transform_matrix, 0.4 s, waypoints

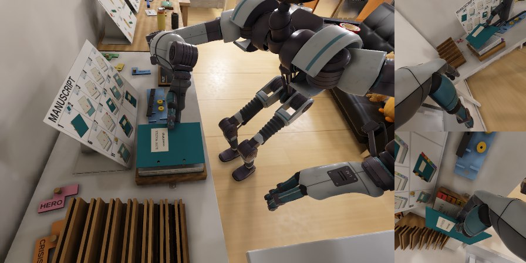R 651 89 124, 51 83 -20, -10 -17 -98, 0, tips 22 47 153, 30 66 154, 6 67 153. L 475 479 157, 0 0 -100, -92 39 0, 119, tips 22 14 152, 30 -130 154, 6 -130 154. Base. Camera 820 481 614, -37 -52 -77, -86 50 8
right matrix: 0.851 -0.103 0.515 0.651 -0.525 -0.173 0.833 0.089 0.003 -0.980 -0.201 0.124; gripper: 0.000; thumb: 0.022 0.047 0.153; index: 0.030 0.066 0.154; middle: 0.006 0.067 0.153
left matrix: -0.388 -0.921 0.003 0.475 -0.921 0.388 0.000 0.479 -0.002 -0.003 -1.000 0.157; gripper: 0.119; thumb: 0.022 0.014 0.152; index: 0.030 -0.130 0.154; middle: 0.006 -0.130 0.154
base: 0.000 0.000 0.000

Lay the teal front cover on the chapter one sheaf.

right matrix: 0.852 -0.114 0.512 0.651 -0.524 -0.204 0.827 0.090 0.010 -0.972 -0.234 0.120; thumb: 0.026 0.068 0.145; index: 0.029 0.055 0.150; middle: 0.006 0.063 0.152
left matrix: -0.387 -0.922 0.003 0.475 -0.922 0.387 0.001 0.479 -0.002 -0.003 -1.000 0.157
